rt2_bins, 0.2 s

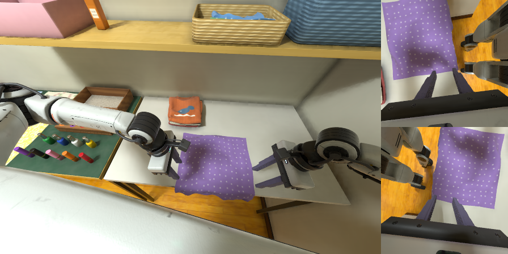R 348 -194 869, -3 24 -97, 99 14 0, 52. L 303 112 869, 2 -22 -98, -99 -14 1, 52. Base. Head 14 52. Camera 143 18 1361, 60 15 -79, 24 -97 0

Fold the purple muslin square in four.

0 156 131 126 128 129 128 152 155 133 126 128 128 128 151 128 128 128 128 128
